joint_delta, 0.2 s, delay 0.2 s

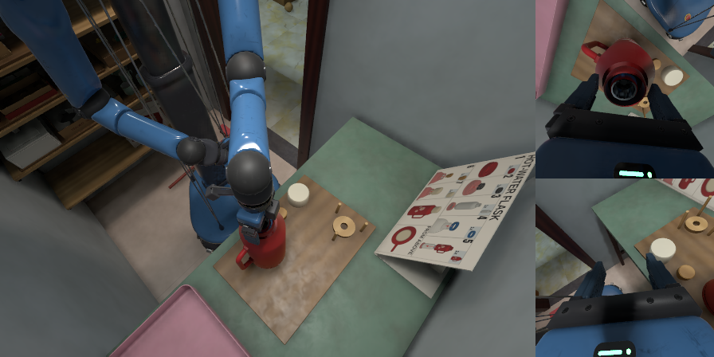R joints -24 -24 108 49 -50 115, 328 36 172, 30 77 -57, 93 -36 0, 72. L joints -36 37 69 0 -105 66, 535 -119 271, 1 0 -100, -49 87 0, 86. Torso joints 830. Base. Camera 741 -228 867, -41 29 -86, 65 75 -6

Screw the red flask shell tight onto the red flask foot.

R501500500500500499500 L500501498500501501442 B500500500
